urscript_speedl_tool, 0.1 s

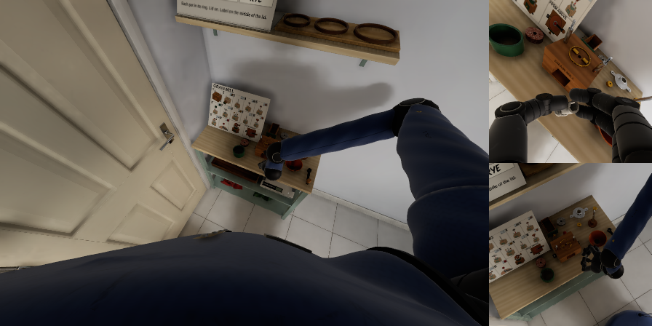R 154 822 518, 12 71 69, 91 -35 21, 5, tips 0 -15 158, 15 7 158, -15 18 161. Base. Camera 929, 0 86 52, 100 0 0

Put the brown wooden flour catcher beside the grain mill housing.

speedl(in_tool([-0.095, 0.030, 0.042, -0.07, -0.01, 0.01]), a=5)
rq_move(255)
set_thumb([0.000, 0.000, 0.000])
set_index([0.000, 0.013, 0.007])
set_middle([0.000, 0.000, 0.000])
set_base([0.000, 0.001, 0.01])
